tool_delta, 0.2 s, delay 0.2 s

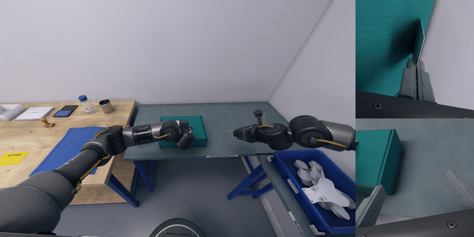R 301 470 411, -24 64 73, 95 0 31, 90. L 33 524 494, 1 49 87, -1 -87 49, 0. Base. Camera 1523, 0 69 72, 100 0 0

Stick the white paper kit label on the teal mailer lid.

R500500500 L500465505494500500500 B500500500
